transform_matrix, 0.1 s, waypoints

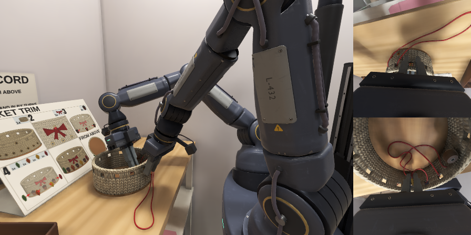R 481 11 70, -41 11 -91, -28 -96 0, 7. L 412 33 73, 41 -12 -91, 29 96 0, 19. Base. Camera 213 520 347, 22 -95 -20, -97 -23 1
right matrix: 0.870 -0.278 -0.407 0.481 -0.253 -0.961 0.114 0.011 -0.423 0.004 -0.906 0.070; gripper: 0.007
left matrix: -0.868 0.286 0.407 0.412 0.259 0.958 -0.120 0.033 -0.424 0.002 -0.906 0.073; gripper: 0.019
base: 0.000 0.000 0.000

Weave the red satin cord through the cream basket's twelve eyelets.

right matrix: 0.866 -0.293 -0.405 0.472 -0.267 -0.956 0.120 0.011 -0.422 0.005 -0.906 0.070; gripper: 0.000
left matrix: -0.866 0.292 0.406 0.414 0.265 0.956 -0.122 0.033 -0.424 0.002 -0.906 0.072
